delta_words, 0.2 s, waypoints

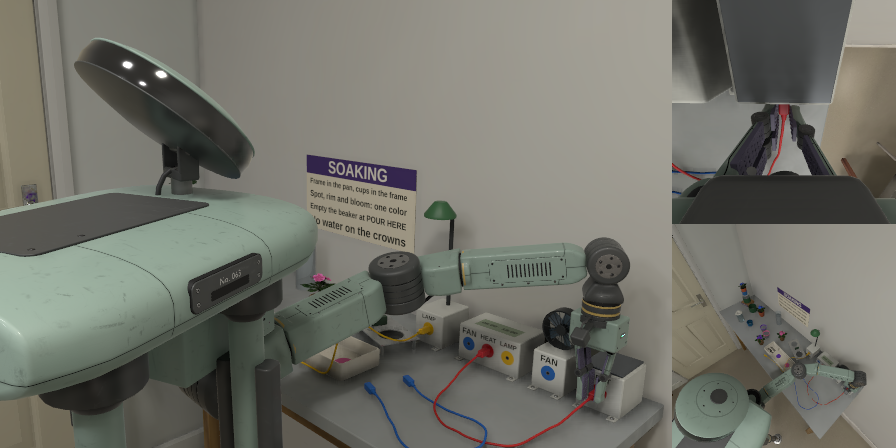R 468 549 1031, 1 100 1, 68 0 -73, 13. Base. Camera 603, 0 23 97, 100 0 0

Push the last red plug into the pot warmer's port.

R up 1 open 16 B500500500
